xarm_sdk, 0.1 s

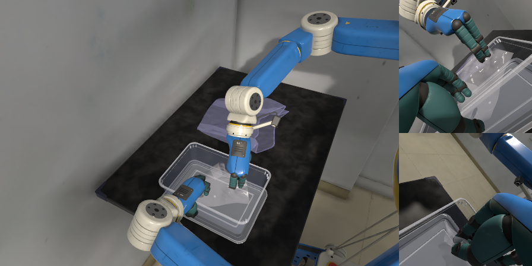R 472 143 109, 0 0 -100, -23 97 0, 0, tips 15 33 123, 21 45 124, 4 43 123. L 546 223 88, 1 -39 -92, -1 92 -39, 42, tips 15 -18 125, 21 -75 126, 4 -75 125. Base. Camera 329 604 727, 36 -65 -67, -89 -46 -2
right.set_servo_cartesian([472.2, 142.6, 108.7, -179.8, 0.1, -166.4])
right.set_gripper_position(0)
right.move_thumb(15.0, 32.6, 123.4)
right.move_index(20.6, 45.1, 123.8)
right.move_middle(4.2, 43.2, 123.2)
left.set_servo_cartesian([546.3, 222.6, 88.1, -157.3, 0.2, -179.3])
left.set_gripper_position(371)
left.move_thumb(14.9, -18.0, 124.7)
left.move_index(20.7, -74.6, 125.5)
left.move_middle(4.2, -75.3, 125.4)
base.move(0.0, 0.0, 0.0)

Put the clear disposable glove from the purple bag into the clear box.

right.set_servo_cartesian([472.2, 140.7, 75.2, -179.9, 0.2, -166.5])
right.move_thumb(16.1, 45.4, 119.6)
right.move_index(19.5, 36.6, 120.3)
right.move_middle(4.5, 41.5, 122.2)
left.set_servo_cartesian([546.3, 222.6, 72.4, -157.3, 0.3, -179.3])
left.set_gripper_position(366)
left.move_thumb(14.9, -18.1, 124.8)
left.move_middle(4.2, -75.4, 125.3)
base.move(0.0, -0.1, 0.0)
